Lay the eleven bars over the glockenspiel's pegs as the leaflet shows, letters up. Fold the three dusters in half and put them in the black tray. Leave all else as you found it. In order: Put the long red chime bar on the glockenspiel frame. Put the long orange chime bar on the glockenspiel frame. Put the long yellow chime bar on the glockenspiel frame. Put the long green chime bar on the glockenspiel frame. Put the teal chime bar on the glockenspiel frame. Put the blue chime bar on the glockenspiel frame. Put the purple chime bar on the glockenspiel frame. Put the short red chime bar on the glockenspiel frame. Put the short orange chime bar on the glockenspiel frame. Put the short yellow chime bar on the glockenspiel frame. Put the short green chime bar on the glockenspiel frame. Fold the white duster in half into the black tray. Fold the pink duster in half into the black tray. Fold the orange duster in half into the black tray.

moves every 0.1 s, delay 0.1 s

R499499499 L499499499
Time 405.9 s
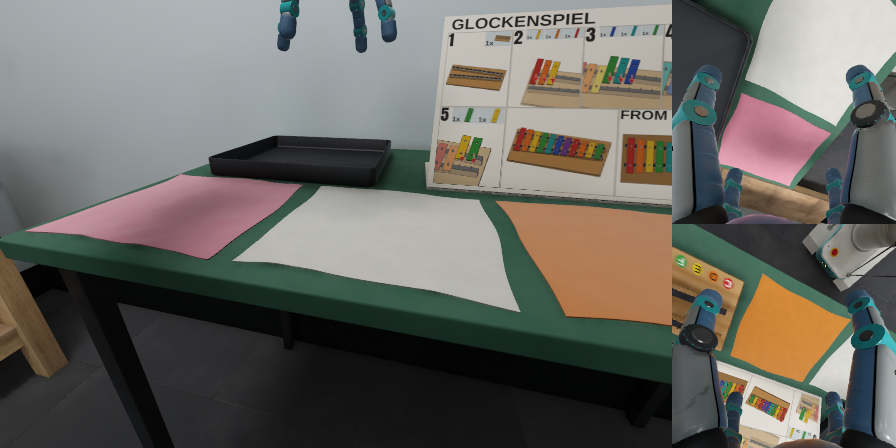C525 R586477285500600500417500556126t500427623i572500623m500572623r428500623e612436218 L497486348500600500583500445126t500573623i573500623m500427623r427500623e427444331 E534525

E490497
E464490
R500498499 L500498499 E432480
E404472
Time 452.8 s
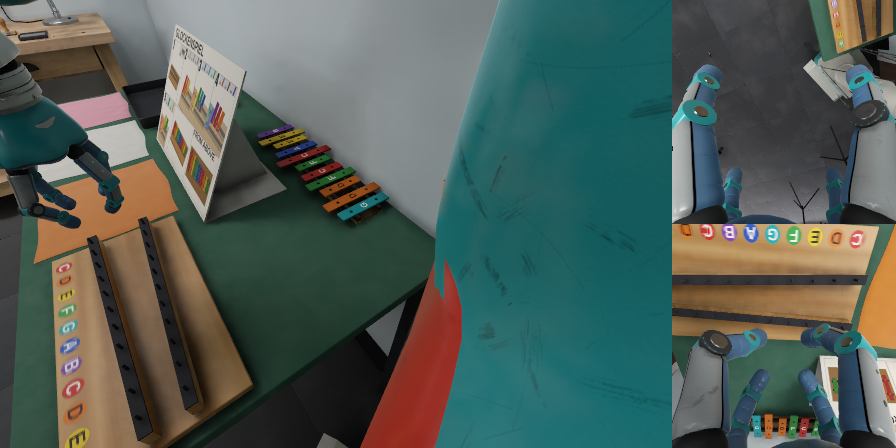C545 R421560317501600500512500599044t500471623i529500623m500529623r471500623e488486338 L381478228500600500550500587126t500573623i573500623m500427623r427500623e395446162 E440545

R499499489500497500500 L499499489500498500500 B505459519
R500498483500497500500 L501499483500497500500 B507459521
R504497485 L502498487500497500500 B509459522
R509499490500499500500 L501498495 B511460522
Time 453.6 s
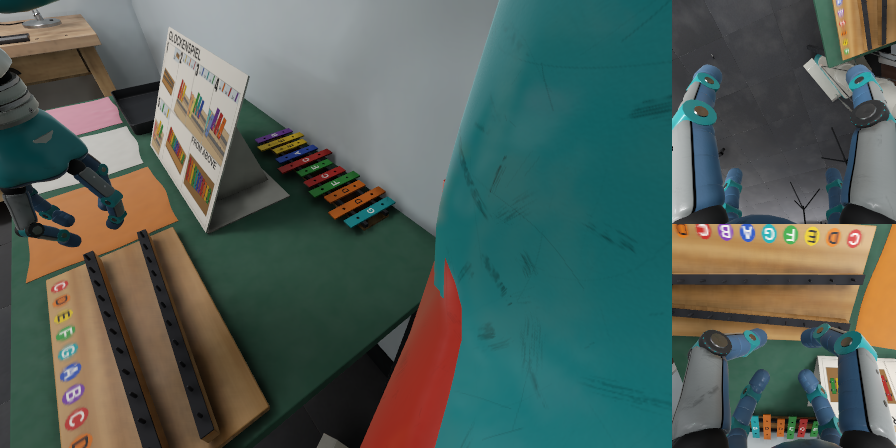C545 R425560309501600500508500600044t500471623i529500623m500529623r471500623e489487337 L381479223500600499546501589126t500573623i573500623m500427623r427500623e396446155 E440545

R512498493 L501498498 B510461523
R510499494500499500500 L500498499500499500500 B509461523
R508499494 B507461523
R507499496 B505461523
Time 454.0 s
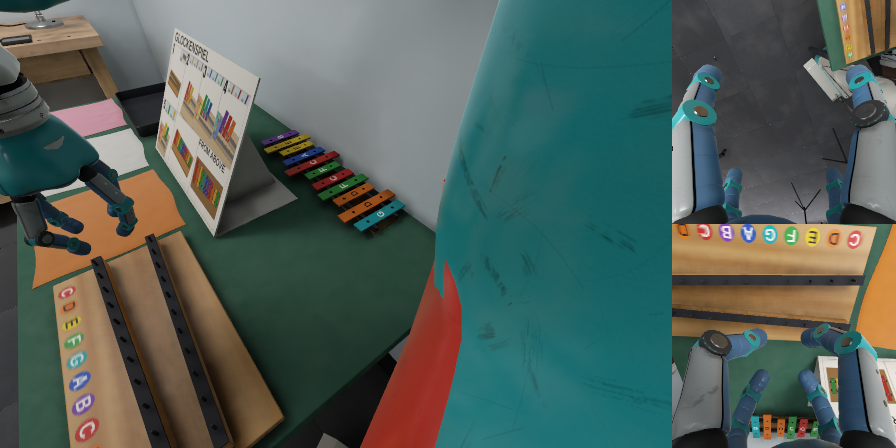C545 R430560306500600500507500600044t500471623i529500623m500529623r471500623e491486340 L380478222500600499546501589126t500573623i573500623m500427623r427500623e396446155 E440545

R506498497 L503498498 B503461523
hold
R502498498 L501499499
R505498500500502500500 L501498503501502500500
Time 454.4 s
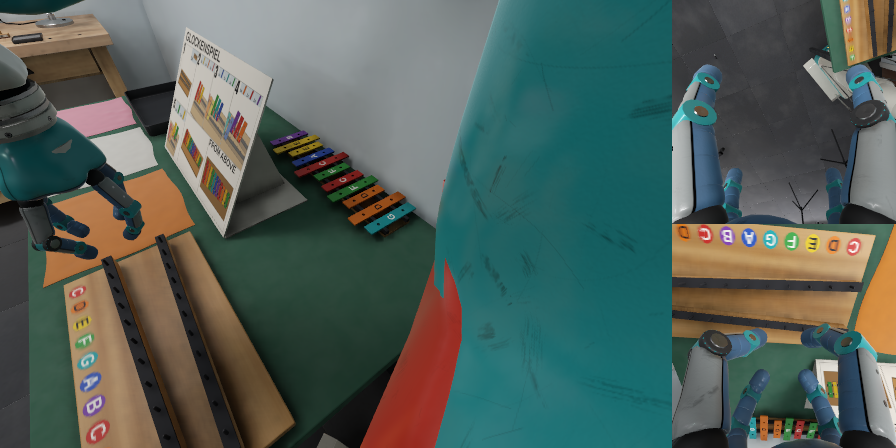C545 R432560305500600500507500600044t500471623i529500623m500529623r471500623e492486340 L380478222500600499545501589126t500573623i573500623m500427623r427500623e396446154 E440545

R512499509500504500500 L502498515500504500500
R512499512500504500500 L501498520500504500500
R507499507 L501500512
L501499500
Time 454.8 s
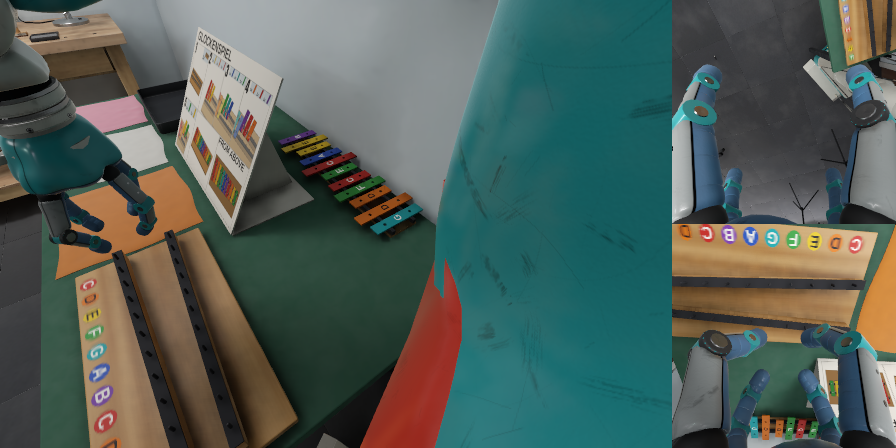C545 R435560308501600500512500599044t500471623i529500623m500529623r471500623e496485343 L380478227500600500550500587126t500573623i573500623m500427623r427500623e395446160 E440545

R501497496 L502498495
R500498497 L501498496
R498499500 L501499498
R500499500 L500499501 B500500500
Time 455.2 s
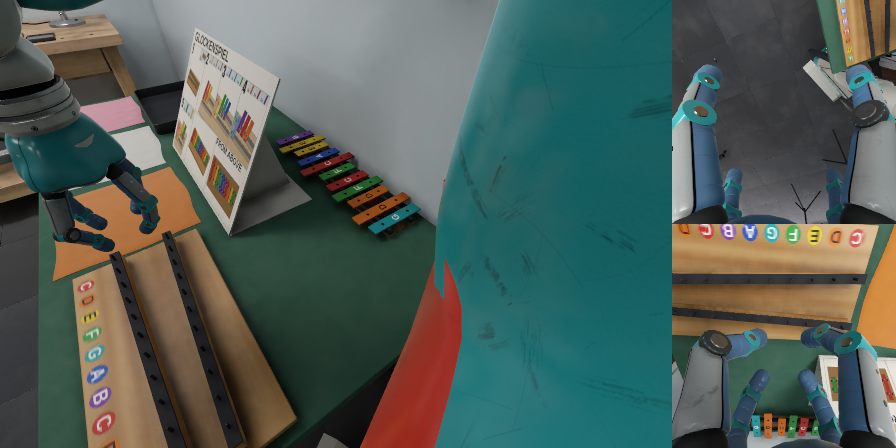C545 R435560308501600500512500599044t500471623i529500623m500529623r471500623e495486344 L380478227500600500550500587126t500573623i573500623m500427623r427500623e395446160 E440545

R502498499
R502499501 B498500498
R505499501500501500500 B497500500
R505498501 L503497497 B497500504
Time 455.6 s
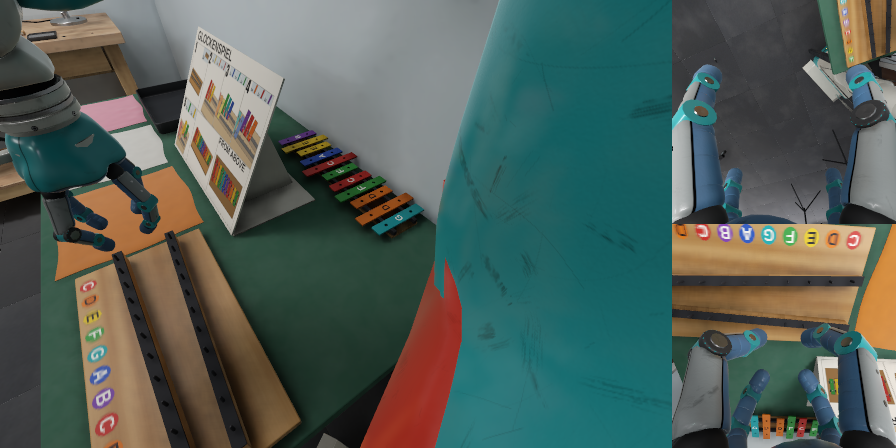C545 R435560308501600500512500599044t500471623i529500623m500529623r471500623e496485343 L380478227501600500550500587126t500573623i573500623m500427623r427500623e396446160 E440545

L501498495500499500500 B498500507
R499499501 L499500494 B498500510
R500499501 L499500493500499500500 B499500513
R504498501 L502498493 B499501513
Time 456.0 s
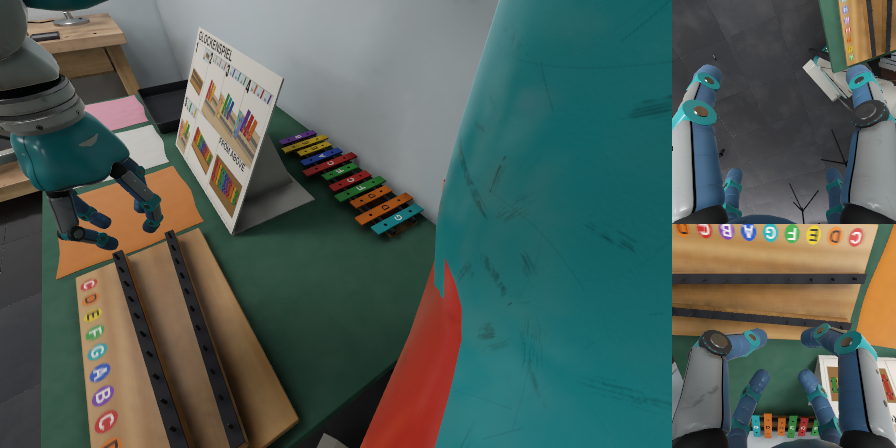C545 R436560308501600500513500599044t500471623i529500623m500529623r471500623e496485344 L380478225501600500549500587126t500573623i573500623m500427623r427500623e396446157 E440545

R506498503500502501500 L502497495500499500500 B499501513
R507498505 L501498496 B499502514
R507499506500502500500 L500499497 B500502515
R507499505500503500500 L500499496 B500503516
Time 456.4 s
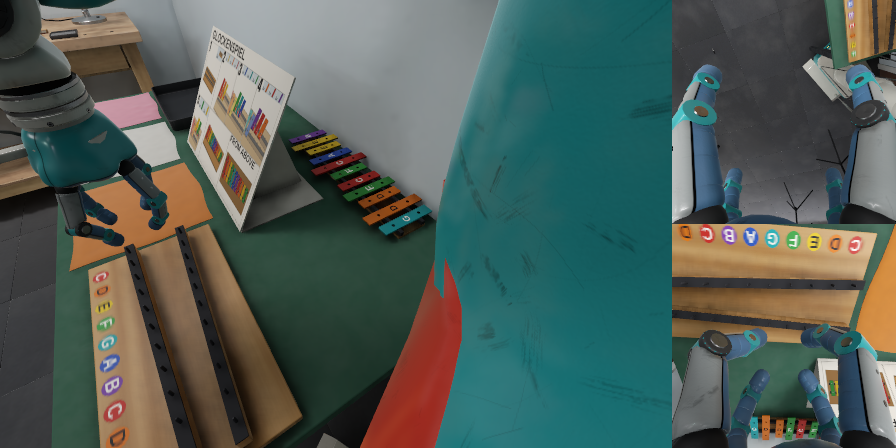C545 R438560310500600500515500599044t500471623i529500623m500529623r471500623e498485346 L380478223501600500548500588126t500573623i573500623m500427623r427500623e396446156 E440545

R508499505500503500500 L500499496 B499503517
R510498506500503500500 L501498496500499501500 B499504518
R511498507500503500500 L502498497 B499505518
R510499507500503500500 L500499497 B499506519
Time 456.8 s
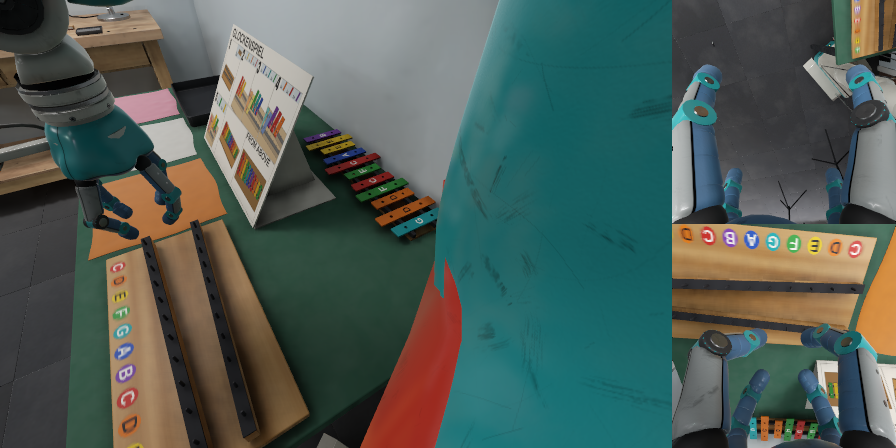C545 R441560313500600500519500598044t500471623i529500623m500529623r471500623e501485348 L380478222500600500547500588126t500573623i573500623m500427623r427500623e396446155 E440545

R511499508500504500500 L499499497 B499506521
R511499507500504500500 L500498495 B499507522
R513498507500504500500 L501498495500499500500 B499508522
R514498507500504500500 L501498495 B499509523
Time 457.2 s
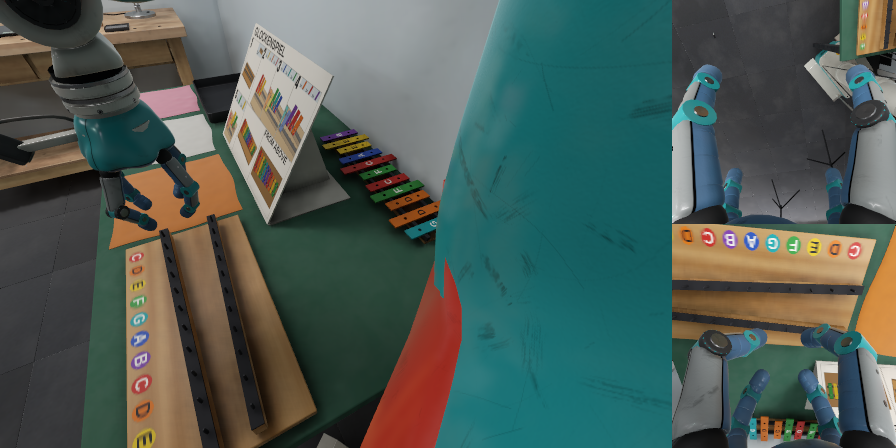C545 R445560316500600500524500597044t500471623i529500623m500529623r471500623e506485350 L379478221500600500547500588126t500573623i573500623m500427623r427500623e396446154 E440545

R513499508500504500500 L500499495 B500510525
R513499507500504500500 L500499494 B500511527
R513499507500504500500 L499499495 B500512526
R515499508500504500500 L500499497 B500513527
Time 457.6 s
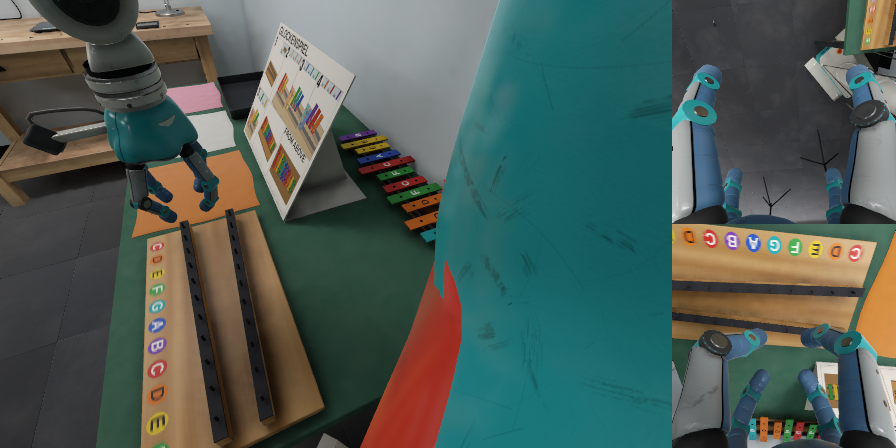C545 R450560319500600500530500595044t500471623i529500623m500529623r471500623e511484353 L379478219500600500546500589126t500573623i573500623m500427623r427500623e396447153 E440545

R516498508500504500500 L501498497500499500500 B500514526
R517498508500505500500e513494506 B500515526
R517498507500505500500 L500498498 B500516527
R517499508500505500500 L499499497 B500517526
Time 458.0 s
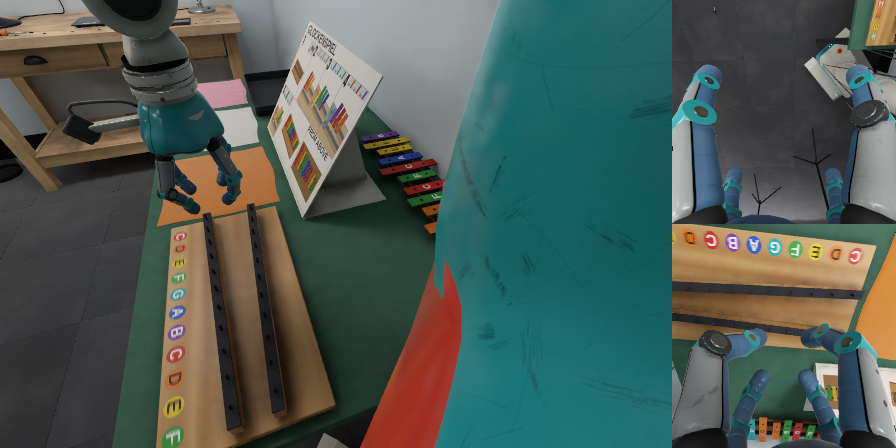C545 R457560324500600500537500593044t500471623i529500623m500529623r471500623e518482357 L379478218500600500545500589126t500573623i573500623m500427623r427500623e397447151 E440545

R518499508500505500500 L499499498 B500517525
R519499507500505500500 L500499498 B499518525
R519499506500505500500 B499520525
R518498505500505500500 L501498497 B499520528
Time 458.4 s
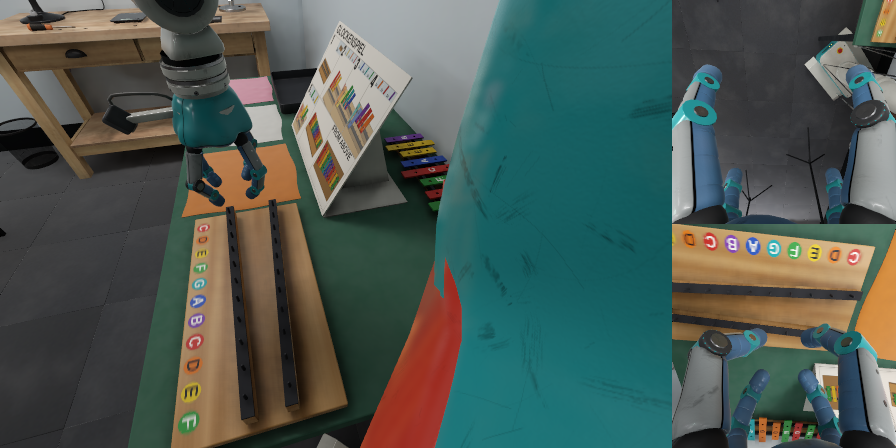C545 R465560327500600500544500590044t500471623i529500623m500529623r471500623e525480359 L378478217500600499545500589126t500573623i573500623m500427623r427500623e397447149 E440545

R516498504500505500500 L500498496 B499521525
R517499506500505500500 L499499498 B499522525
R518499505500504500500 B499523525
R519499504500505500500 L500498499500501500500 B499524523
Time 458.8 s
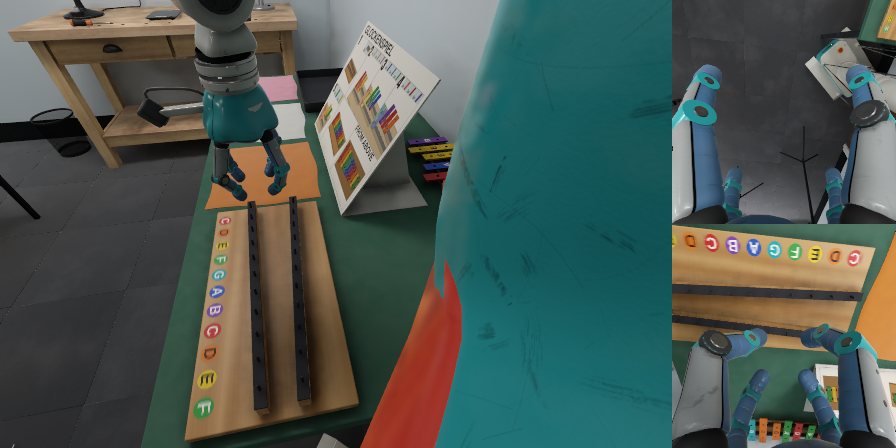C545 R471560329500600500550500587044t500471623i529500623m500529623r471500623e532479360 L377478216500600500545500589126t500573623i573500623m500427623r427500623e396447150 E440545

R518498504500505500500 B498525522
R518498504500505500500 L500499499 B498526521
R518499503500504500500 L501499499 B498527524
R515499502500503500500 L500498497 B499528522
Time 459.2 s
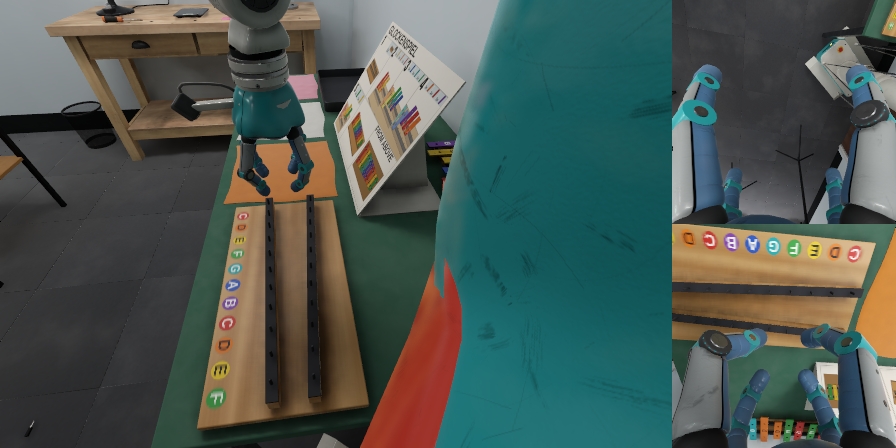C545 R479560331500600500556500583044t500471623i529500623m500529623r471500623e539477361 L377478216500600500546500589126t500573623i573500623m500427623r427500623e396447150 E440545

R515499503500504499500 L499499499 B499529519
R516499502500504500500 L499499501500501500500 B498530515
R518499503500505500500 L500499504 B498530515
R517498501500504500500 L503497500 B498530520
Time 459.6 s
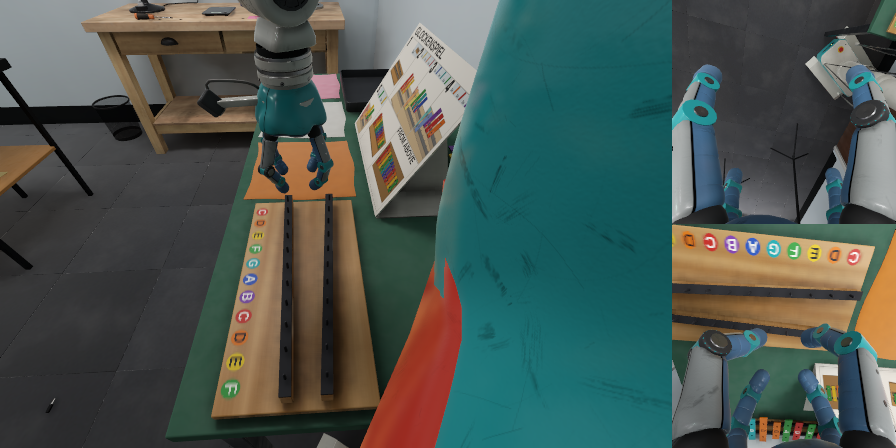C545 R487560333501600500562500579044t500471623i529500623m500529623r471500623e546474362 L377478216501600499547500588126t500573623i573500623m500427623r427500623e398447149 E440545

R511498500500503500500 L501498496 B498532515
R511499500500503500500 L499500500 B497532513
R512499501500503500500 L500499502501501500500 B497533514
R512499501 L502497500 B498533515
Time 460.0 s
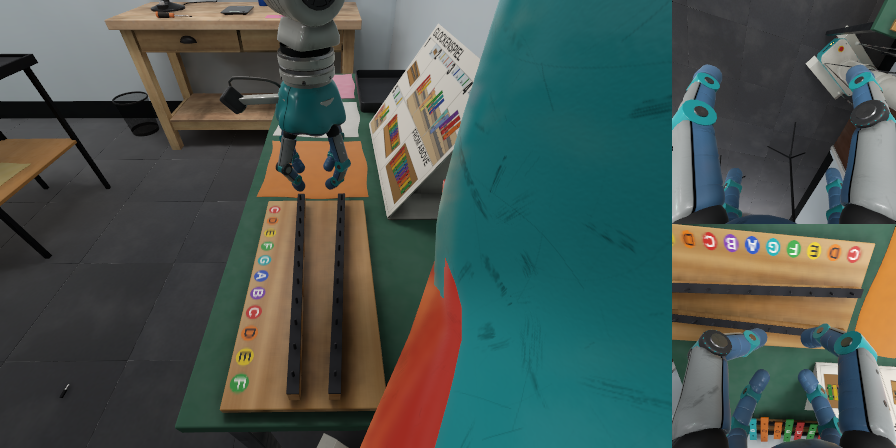C545 R491560333501600500565500576044t500471623i529500623m500529623r471500623e550473361 L376478216500600500547500588126t500573623i573500623m500427623r427500623e397447151 E440545

R508498499500502500500 L501498497500500500500 B498534512
R509499499500503500500 L498500502 B498535505
R511499501500503500500 L500499506500501500500 B498535506
R510499501500502500500 L502497504 B497535505
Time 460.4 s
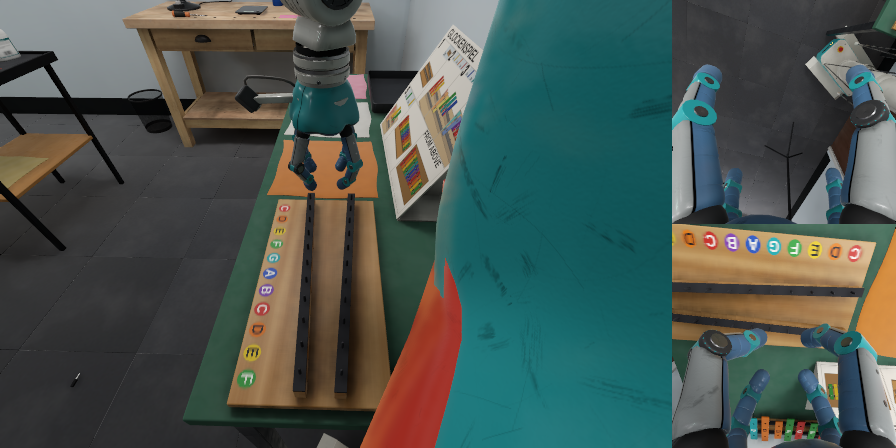C545 R496560334501600500568500573044t500471623i529500623m500529623r471500623e554471361 L376478217501600500548500588126t500573623i573500623m500427623r427500623e397447152 E440545

R508498499 L502498501500501500500 B497536504
R506498498500501500500
B498536503
R502500500500501500500 L500499502
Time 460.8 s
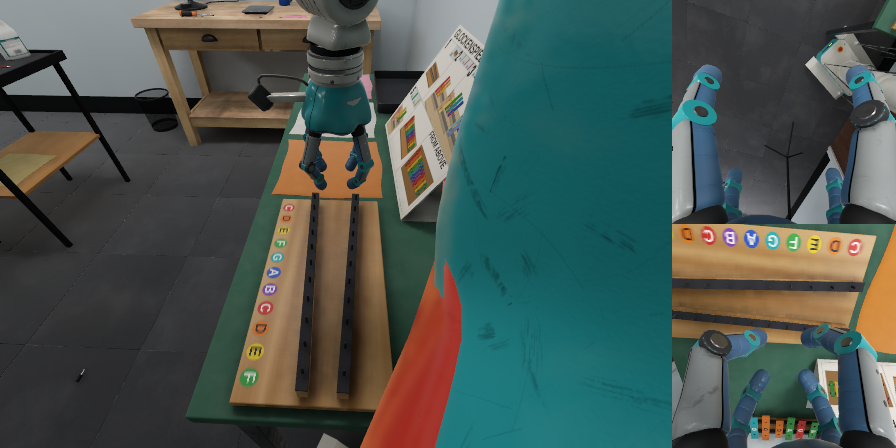C545 R498560334501600500570500572044t500471623i529500623m500529623r471500623e556470361 L376478218500600500549500587126t500573623i573500623m500427623r427500623e396447153 E440545

R503499500 L501498503500501500500
R505498499 L502498502
L502499501
R501499500 L500499501
